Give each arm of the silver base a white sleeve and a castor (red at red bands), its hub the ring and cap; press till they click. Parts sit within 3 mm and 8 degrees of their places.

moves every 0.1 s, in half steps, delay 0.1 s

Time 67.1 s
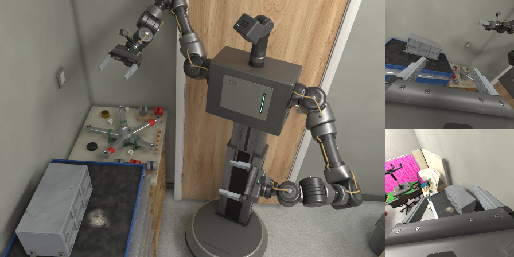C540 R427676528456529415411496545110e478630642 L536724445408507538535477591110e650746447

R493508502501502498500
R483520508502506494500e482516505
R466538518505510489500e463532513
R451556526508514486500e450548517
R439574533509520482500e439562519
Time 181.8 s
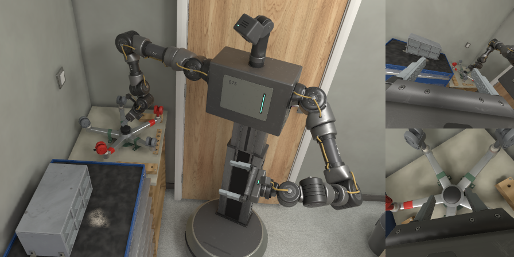C540 R416805617443580521535500594072e427691627 L536724445408507538535477591110e650746447

R516454496
R509470496
hold
hold
hold
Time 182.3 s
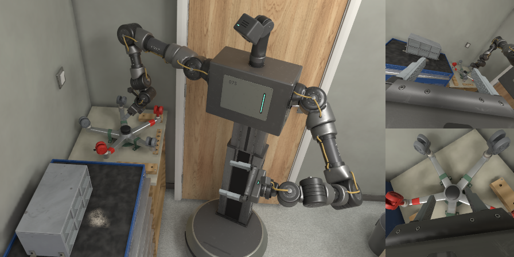C540 R419796616443580521535500594072e430681629 L536724445408507538535477591110e650746447

R500500500
hold
hold
hold
hold
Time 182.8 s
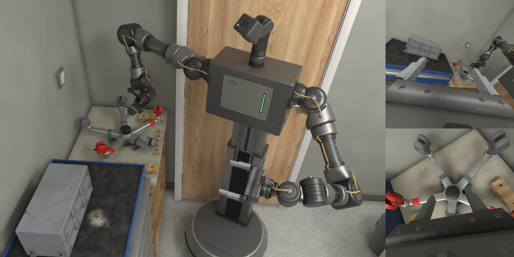C540 R419796616443580521535500594072e430681629 L536724445408507538535477591110e650746447

hold
hold
hold
hold
hold
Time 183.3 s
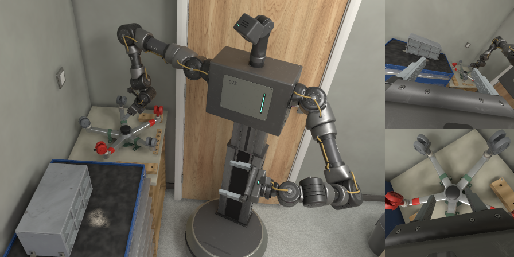C540 R419796616443580521535500594072e430681629 L536724445408507538535477591110e650746447

done
